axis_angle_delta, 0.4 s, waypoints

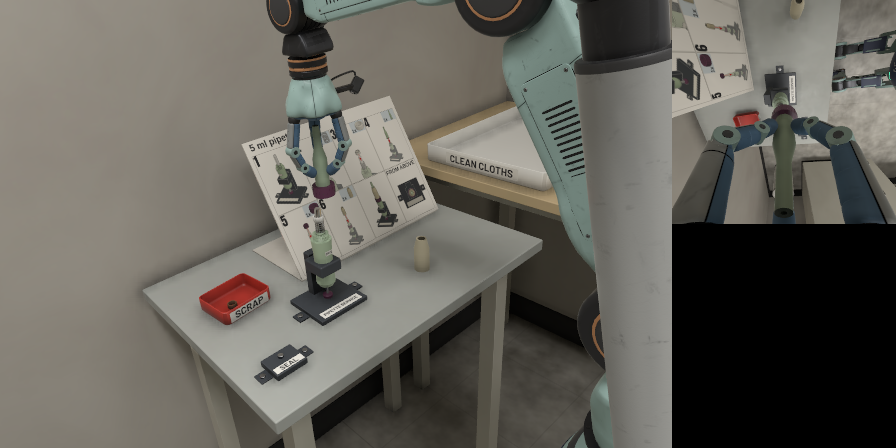R 481 -48 1035, -1 -1 -100, -74 67 0, 19, tips 0 -17 146, 15 9 146, -16 9 146. Base. Camera -106 541 1351, 62 -64 -46, -75 -65 -10

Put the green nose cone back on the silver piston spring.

position: 0.9 1.3 -1.9; rotation: 0.19 -0.38 0.90 1.7; gripper: 0.4; thumb: 0.0 0.5 -0.2; index: -0.6 -0.3 -0.2; middle: 0.5 -0.3 -0.2
base: 0.0 0.0 0.0
